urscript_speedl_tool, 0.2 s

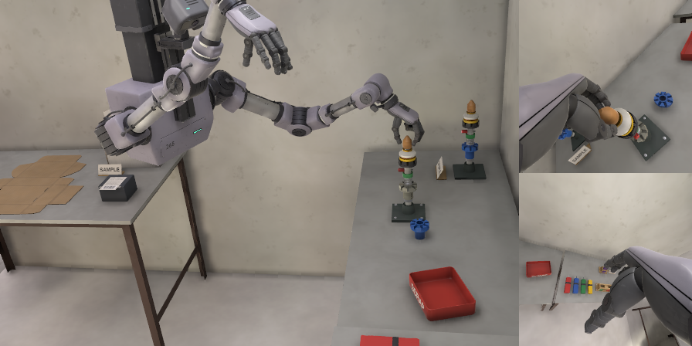R -33 371 1305, 0 100 0, 77 0 -64, 96, tips 15 -12 123, 26 105 124, 5 106 125, -16 106 122, -40 102 103. L 409 873 1891, 0 100 2, -91 0 41, 35, tips 15 -21 125, 23 -71 125, 5 -71 125, -11 -40 66, -27 -37 59. Base. Camera 1912, -6 44 90, 99 13 0

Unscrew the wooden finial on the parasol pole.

speedl(in_tool([0.000, 0.000, 0.000, 0.00, 0.00, 0.00]), a=5) # right
rq_move(0) # right
set_thumb([0.000, 0.000, 0.000]) # right
set_index([0.000, 0.000, 0.000]) # right
set_middle([0.000, 0.000, 0.000]) # right
set_ring([0.000, 0.000, 0.000]) # right
set_little([0.000, 0.000, 0.000]) # right
speedl(in_tool([0.002, -0.001, 0.001, 0.00, 0.02, 1.94]), a=5) # left
rq_move(161) # left
set_thumb([0.000, 0.000, 0.000]) # left
set_index([0.000, 0.000, 0.000]) # left
set_middle([0.000, 0.000, 0.000]) # left
set_ring([0.000, 0.000, 0.000]) # left
set_little([0.000, 0.000, 0.000]) # left
set_base([0.000, 0.000, 0.00])
